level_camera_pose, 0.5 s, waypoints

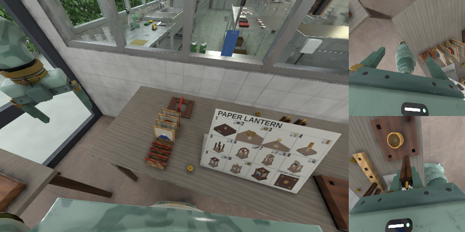R 644 371 13, 0 100 0, -26 0 -97, 24. L -338 273 249, 0 100 0, 87 0 50, 110. Base. Camera 1410, 0 77 64, 100 0 0
R661593253500600500474500403024 L415568312500600500587500550110 B500500500

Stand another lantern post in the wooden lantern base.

R662600245500600499475499403000
